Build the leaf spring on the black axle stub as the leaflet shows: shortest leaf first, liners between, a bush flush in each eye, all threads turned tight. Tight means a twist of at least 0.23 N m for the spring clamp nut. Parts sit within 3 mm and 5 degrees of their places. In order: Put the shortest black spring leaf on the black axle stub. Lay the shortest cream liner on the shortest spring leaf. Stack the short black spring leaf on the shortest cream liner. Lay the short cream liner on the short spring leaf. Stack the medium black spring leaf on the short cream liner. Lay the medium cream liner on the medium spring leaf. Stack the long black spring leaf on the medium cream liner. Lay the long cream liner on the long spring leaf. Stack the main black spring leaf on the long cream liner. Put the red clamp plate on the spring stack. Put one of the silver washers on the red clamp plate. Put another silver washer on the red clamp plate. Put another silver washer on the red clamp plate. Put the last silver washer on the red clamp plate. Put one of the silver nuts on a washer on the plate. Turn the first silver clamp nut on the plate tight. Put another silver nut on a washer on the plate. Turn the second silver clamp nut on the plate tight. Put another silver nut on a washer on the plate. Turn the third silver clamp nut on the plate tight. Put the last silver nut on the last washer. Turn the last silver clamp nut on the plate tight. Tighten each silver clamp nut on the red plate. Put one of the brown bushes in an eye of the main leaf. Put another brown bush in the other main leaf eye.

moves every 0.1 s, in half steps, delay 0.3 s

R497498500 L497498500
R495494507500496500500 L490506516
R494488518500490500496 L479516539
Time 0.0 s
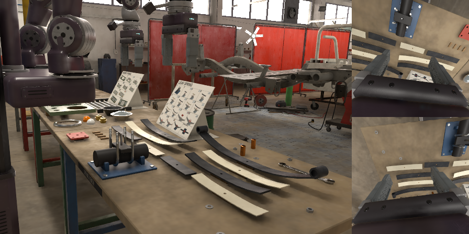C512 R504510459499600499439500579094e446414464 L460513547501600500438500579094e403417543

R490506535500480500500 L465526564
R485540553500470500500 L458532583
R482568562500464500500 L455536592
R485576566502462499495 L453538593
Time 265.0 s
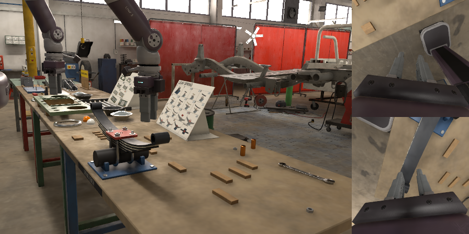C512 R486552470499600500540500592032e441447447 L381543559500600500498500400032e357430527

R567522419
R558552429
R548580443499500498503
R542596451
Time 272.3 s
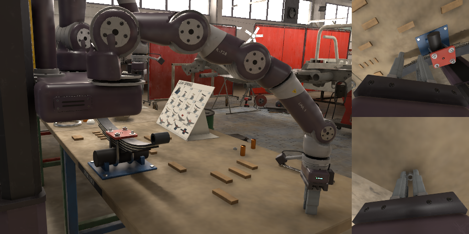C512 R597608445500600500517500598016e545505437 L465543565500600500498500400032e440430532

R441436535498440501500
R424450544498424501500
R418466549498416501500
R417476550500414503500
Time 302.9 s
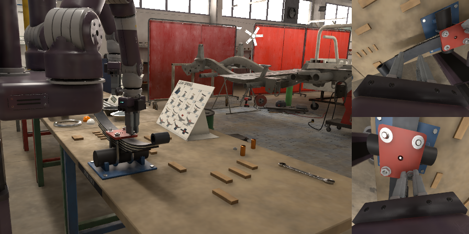C512 R464574519500600500575501566016e458454488 L441543566500600500498500400032e417430534

hold
hold
hold
R502498496502498499510
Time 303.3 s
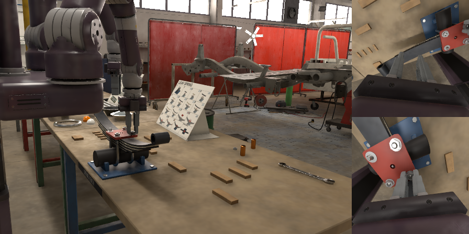C512 R464574520500600499595500532016e458454488 L441543567500600500498500400032e417430534

R502498496502498499508
hold
hold
R499500498500476500500
R499500498500432500500
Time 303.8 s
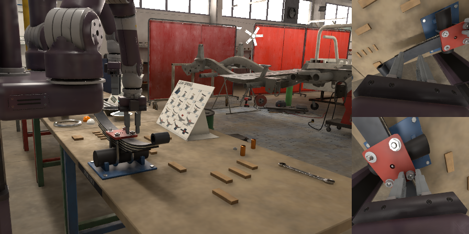C512 R464574519500600500595500532024e458454488 L441543566500600500498500400032e417430534

R499498498500400500500
R499498496500390500500
R499498496500390500500
R499498496500388500500
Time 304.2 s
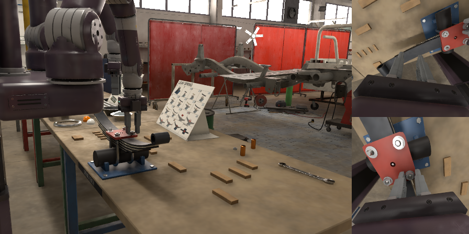C512 R464574519500600500580500560024e458454488 L441543567500600500498500400032e417430534

R499498498500388500500
R500498497500388500500
R500498497500388500500
R500498497500390500500
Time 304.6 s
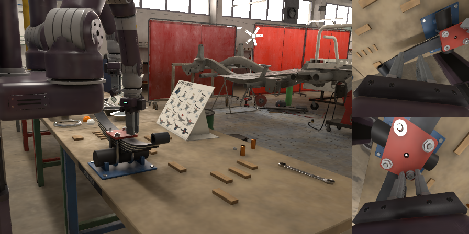C512 R464574519500600499513501599024e458454488 L441543566500600500498500400032e417430534

R500498497500388500500
R499498496500388500500
R499500496500388500500
R499500498500388500500
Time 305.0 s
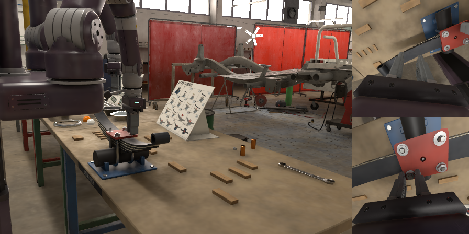C512 R464574519500600499446501584024e458454488 L441543567500600500498500400032e417430534

R499498498500388500500
R500498497500388500500
R499498496500388500500
R499498496500390500500
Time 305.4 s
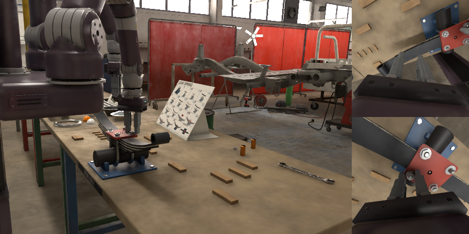C512 R464574519500600499402500519024e458454488 L441543567500600500498500400032e417430534

R500498497502388499500
R500498497502388499500
R500498497500388500500
R499498498500388500500
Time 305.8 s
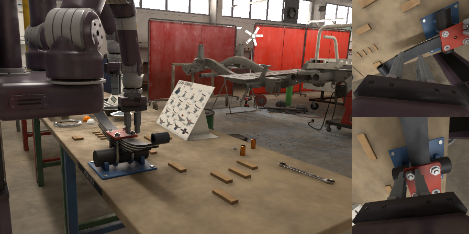C512 R464574519500600499418499443024e458454488 L441543566500600500498500400032e417430534

R500498497500388500500
R499500496500388500500
R499498496500388500500
R499498498500388500500
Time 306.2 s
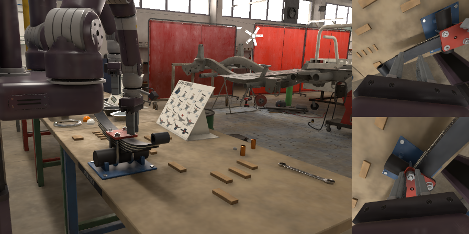C512 R464574520500600499495499400024e458454488 L441543567500600500498500400032e417430534

R500498497500412500500
R500500497501456502500
hold
hold
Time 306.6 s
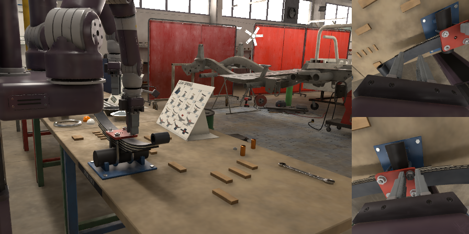C512 R464574519500600499561499421024e458454488 L441543567500600500498500400032e417430534

R499498496502500499476
hold
hold
hold
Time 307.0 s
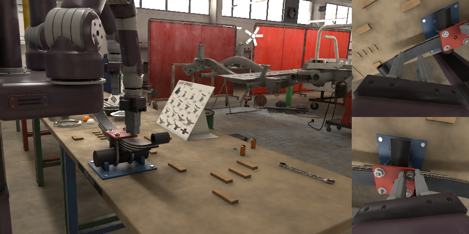C512 R464574519500600499575500434023e458454488 L441543566500600500498500400032e417430534

R500498497500526500500
R500498497500568500500
R500498497500600500500
R500498497500612500500
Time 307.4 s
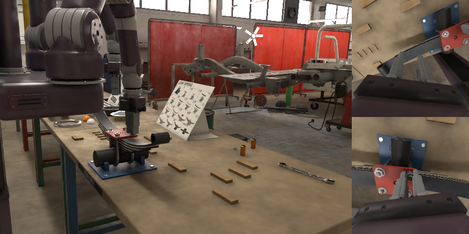C512 R464574520500600500576500434016e458454488 L441543567500600500498500400032e417430534

R500498497500614500500
R500498497500612500500
R500498497500614500500
R500498497500614500500
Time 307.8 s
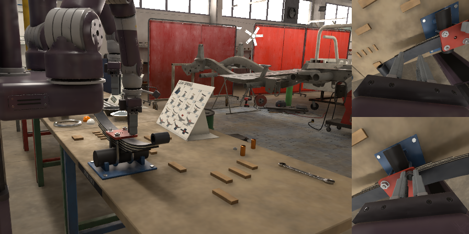C512 R464574519500600500523500403016e458454488 L441543566500600500498500400032e417430534

R500498497500614500500
R500498497500612500500
R500498497500612500500
R500498497500614500500
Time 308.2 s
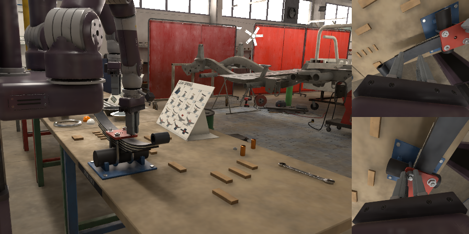C512 R464574519500600499445500417016e458454488 L441543566500600500498500400032e417430534

R502498499500614500500
R502498499500612500500
R502498499500614500500
R502498499500614500500
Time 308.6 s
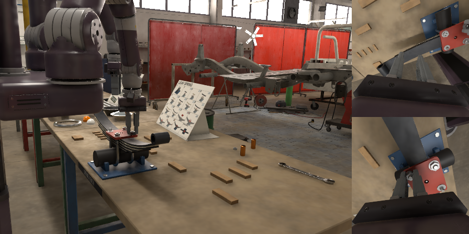C512 R464574519500600499400500492016e458454488 L441543566500600500498500400032e417430534

R502498499502614499500
R502498499502614499500
R502498499502614499500
R503498497500612500500
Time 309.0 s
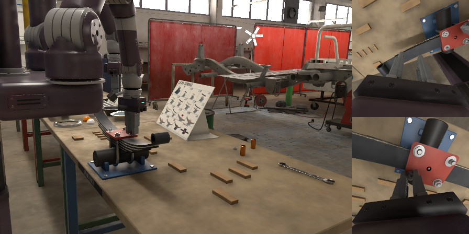C512 R464574519500600499420501560016e458454488 L441543566500600500498500400032e417430534

R503498497500588500500
R503498497502546499500
hold
hold
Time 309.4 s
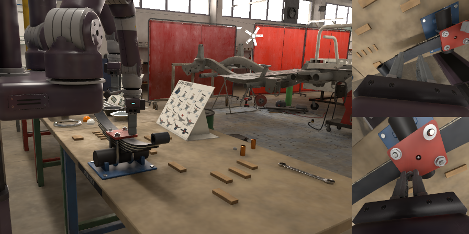C512 R464574519500600499488501599016e458454488 L441543566500600500498500400032e417430534

hold
R503498497500516500500
R503498497500530500500
R503498497499536498500
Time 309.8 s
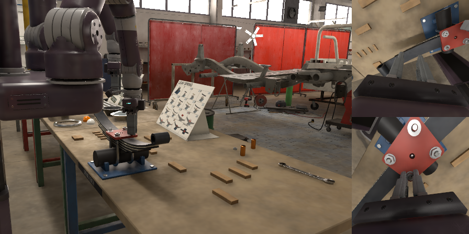C512 R464574519500600500508500600016e458454488 L441543566500600500498500400032e417430534

R503498497499536498500
R503498497500538500500
R503498497500536500500
R503498497502524499500
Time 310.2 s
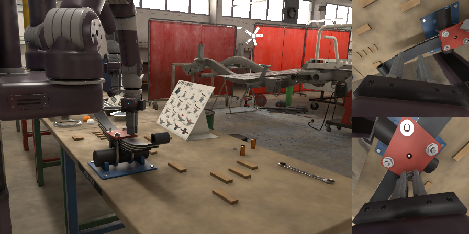C512 R464574519500600499524501597016e458454488 L441543566500600500498500400032e417430534

hold
R502498496499504498500
hold
hold
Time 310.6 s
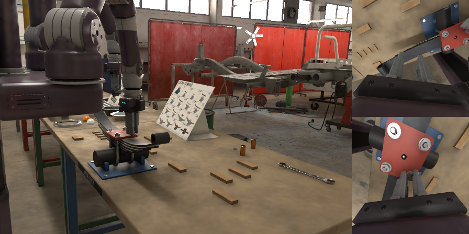C512 R464574519500600500545501589016e458454488 L441543566500600500498500400032e417430534

R502498496500518500500
R502498496500534500500
R502498496500542500500
R502498496500540500500
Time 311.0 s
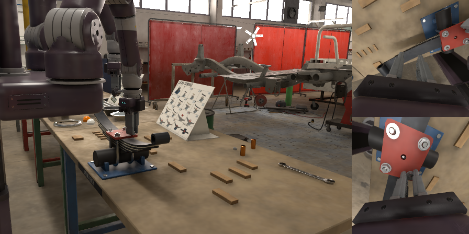C512 R464574519500600499547501588016e458454488 L441543566500600500498500400032e417430534

R502498496500528500500
hold
hold
R500498497499502498511
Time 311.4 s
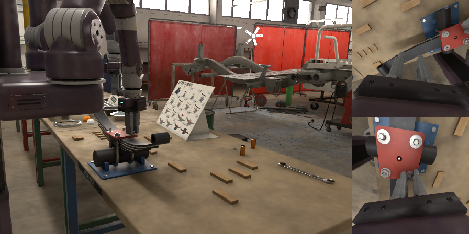C512 R464574519500600499568501573017e458454488 L441543566500600500498500400032e417430534

hold
R500494497 L503496497
R500474497500504500500 L513490497500502500500
R502452493502508499500 L529490497500504500500
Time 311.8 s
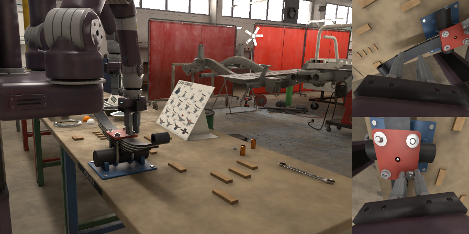C512 R464574519500600499570501571028e458454488 L441543566500600500498500400032e417430534

R516448473503520500500 L551516498500508500500
R534458447500530500500 L571546500500510500503
R548470430498536501500 L582564501500512500500
R552474426500538500500 L585568501502512499500
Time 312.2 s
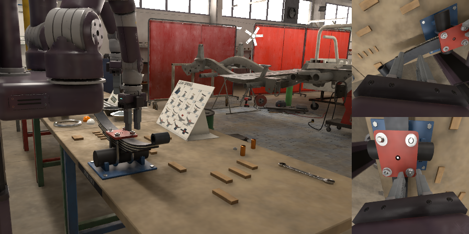C512 R465569519501600499572500569028e457450486 L444542566499600500497500400032e418430534

R551476422500538500500 L585568501500512497500
R551476422499538498500 L581568499500512497500
R550476420497536500500 L581566499500512497500
R551476422497536500500 L582566501502512496503
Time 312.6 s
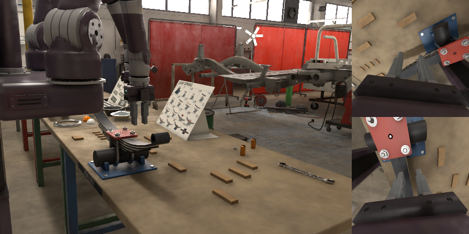C512 R473562507500600500587500550028e463442477 L460554567498600500489500401035e432440540

R554476425499538498500 L582568501502512496500
R557476425499538498500 L582568501500512497500
R557476425499538498500 L582568501500512497500
R557476425497538500500 L584570502502512496500
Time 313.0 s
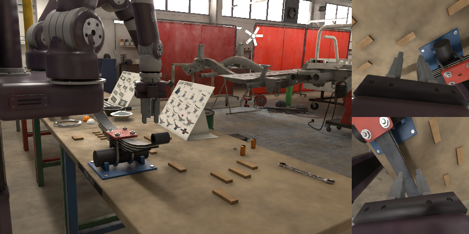C512 R484557492500600500597500525028e469436466 L477568568499600500481499402038e445455543

R554478425497538500500 L584568502502512496500
R556480423499538498500 L581566502500512497503
R553482423499536498500 L569556501500510497500
R551482422499536498500 L555546500502508496500
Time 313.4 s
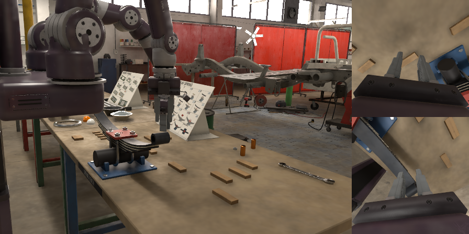C512 R495552477500600501600500498028e474431455 L495582568499600500472499404038e456473544

R550482420497538500500 L531526500502506496500
R550482420497538500500
R549480419497538500500
R544482420499536498500 L498498501
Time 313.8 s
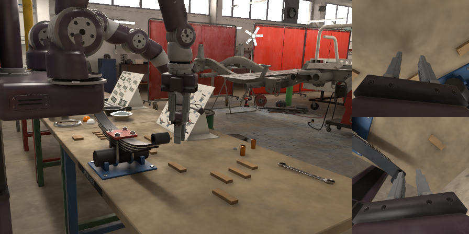C512 R506548462500600501596501472028e478429445 L509594568499600499465499406041e463492543

R536484432499530498500
R527488448497522500500
R515494471497512500500
hold
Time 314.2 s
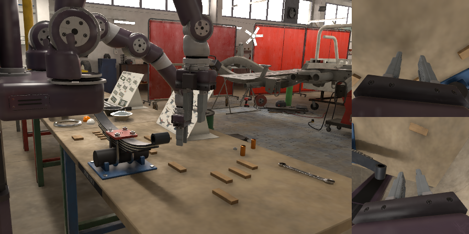C512 R517544444500600502583501445028e481427434 L511595568500600500464500407041e463494543

R499498498
hold
hold
L499498498
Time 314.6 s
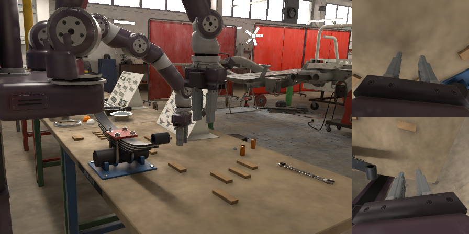C512 R520543439500600501579501439028e482427432 L511595568500600500464500407041e463494543

hold
L500498500
hold
hold
hold
